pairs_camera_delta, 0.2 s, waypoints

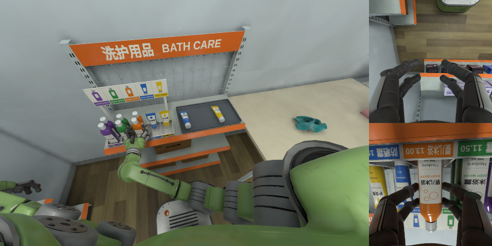R -258 35 691, -14 -64 75, -99 12 -8, 42, tips 18 -29 146, 18 29 146, -18 29 146, -18 -29 146. L -635 311 502, 0 59 81, 21 79 -58, 42, tips 19 29 146, 18 -29 147, -18 -29 146, -18 29 147. Base. Camera 665, 0 -60 -80

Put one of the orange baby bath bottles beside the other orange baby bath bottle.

R: position x=+0 y=+2 z=+2 rotation rx=-0.2 ry=+0.1 rz=-0.1 grip=-4 thumb thumb_x=+0 thumb_y=-1 thumb_z=+0 index index_x=+0 index_y=+1 index_z=+0 middle middle_x=+0 middle_y=+1 middle_z=+0 ring ring_x=+0 ring_y=-1 ring_z=+0 | L: position x=+0 y=+0 z=+0 thumb thumb_x=+0 thumb_y=+0 thumb_z=+0 index index_x=+0 index_y=-1 index_z=+0 middle middle_x=+0 middle_y=+0 middle_z=+0 ring ring_x=+0 ring_y=+0 ring_z=+0 | base forward=+0 left=+0 turn_left=+0.0
